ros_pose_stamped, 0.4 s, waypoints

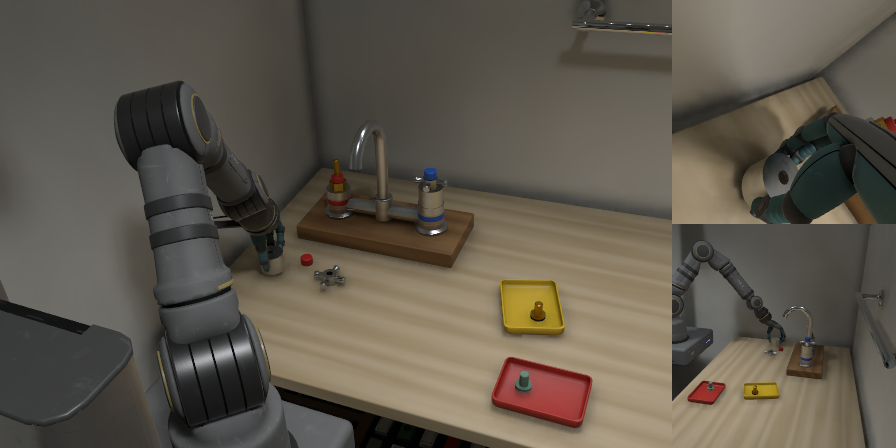R 490 206 30, 1 0 -100, 97 24 0, 37, tips 13 12 105, 18 61 106, 3 62 105. Base. Camera -385 -404 763, 74 40 -54, 43 -90 -8
pose: {position: {x: 0.4902, y: 0.2062, z: 0.0300}, orientation: {x: 0.615, y: 0.789, z: 0.000, w: 0.004}}
gripper: {position: 0.0370}
thumb: {thumb_x: 0.0128, thumb_y: 0.0122, thumb_z: 0.1045}
index: {index_x: 0.0182, index_y: 0.0613, index_z: 0.1055}
middle: {middle_x: 0.0032, middle_y: 0.0622, middle_z: 0.1053}
base: {forward: 0.0000, left: 0.0000, turn_left: 0.000}

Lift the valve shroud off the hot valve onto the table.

pose: {position: {x: 0.4902, y: 0.2062, z: 0.0234}, orientation: {x: 0.615, y: 0.789, z: 0.000, w: -0.001}}
gripper: {position: 0.0220}
thumb: {thumb_x: 0.0129, thumb_y: 0.0204, thumb_z: 0.1035}
index: {index_x: 0.0179, index_y: 0.0563, index_z: 0.1046}
middle: {middle_x: 0.0040, middle_y: 0.0586, middle_z: 0.1044}
base: {forward: 0.0000, left: 0.0002, turn_left: 0.000}
